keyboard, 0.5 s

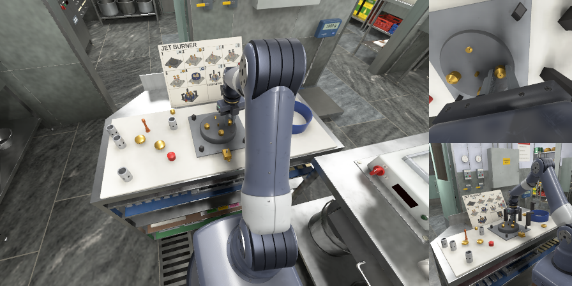R 68 579 574, 0 100 1, 92 0 38, 24. Base. Head -14 52. Camera 647, 0 79 61, 100 0 0

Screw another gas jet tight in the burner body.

> w1 k1 e54 x24
